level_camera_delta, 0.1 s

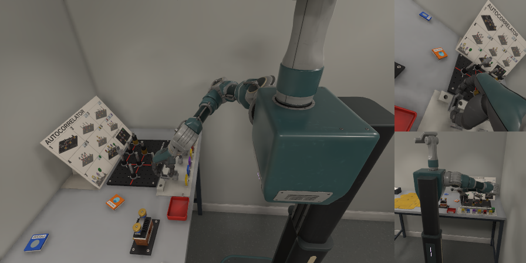R -167 615 586, 0 100 1, -96 0 26, 36, tips 15 20 124, 24 71 126, 6 71 125, -10 40 58, -21 40 53. Base. Camera 698, -3 57 82, 100 5 0

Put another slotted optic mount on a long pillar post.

R459471514500495500485t501508499i500496499m500495499r500501500l500501499 B500500500
